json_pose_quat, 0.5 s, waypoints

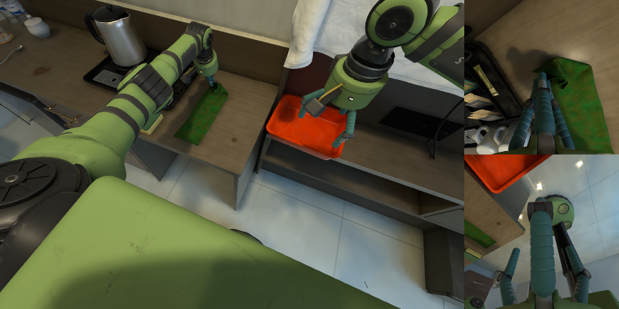R 450 -60 233, 0 0 -100, 0 -100 0, 102. L 671 366 39, 27 7 -96, 3 -100 -6, 4. Camera 110 26 587, 45 19 -87, 40 -92 0
{"right": {"position": [0.450, -0.060, 0.233], "rotation": [0.000, -1.000, 0.000, 0.000], "gripper": 0.102}, "left": {"position": [0.671, 0.366, 0.039], "rotation": [0.033, -0.990, -0.013, -0.137], "gripper": 0.004}}

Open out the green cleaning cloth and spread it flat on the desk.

{"left": {"position": [0.671, 0.367, 0.039], "gripper": 0.000}}
